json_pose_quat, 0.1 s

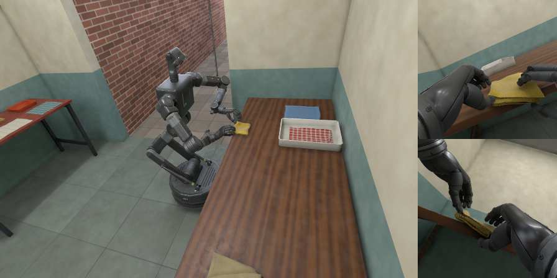R 421 -6 4, 84 44 -31, 34 0 94, 47, tips 15 16 124, 21 78 125, 4 78 125, -12 79 121, -28 81 109. L 438 85 47, 64 -32 -70, -74 -1 -67, 28, tips 15 -25 124, 21 -68 125, 4 -68 125, -13 -69 122, -27 -71 109. Base. Camera 829 -1388 986, -33 74 -58, 94 31 -13
{"right": {"position": [0.421, -0.006, 0.004], "rotation": [0.265, 0.472, 0.657, 0.524], "gripper": 0.047, "thumb": [0.015, 0.016, 0.124], "index": [0.021, 0.078, 0.125], "middle": [0.004, 0.078, 0.125], "ring": [-0.012, 0.079, 0.121], "little": [-0.028, 0.081, 0.109]}, "left": {"position": [0.438, 0.085, 0.047], "rotation": [0.146, -0.611, 0.689, -0.360], "gripper": 0.028, "thumb": [0.015, -0.025, 0.124], "index": [0.021, -0.068, 0.125], "middle": [0.004, -0.068, 0.125], "ring": [-0.013, -0.069, 0.122], "little": [-0.027, -0.071, 0.109]}, "base": [0.000, 0.000, 0.000]}

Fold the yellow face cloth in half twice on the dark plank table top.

{"right": {"index": [0.021, 0.077, 0.125], "middle": [0.004, 0.079, 0.125]}, "left": {"position": [0.441, 0.085, 0.046], "rotation": [0.099, -0.638, 0.698, -0.310], "gripper": 0.029, "thumb": [0.015, -0.026, 0.124], "little": [-0.028, -0.071, 0.109]}}
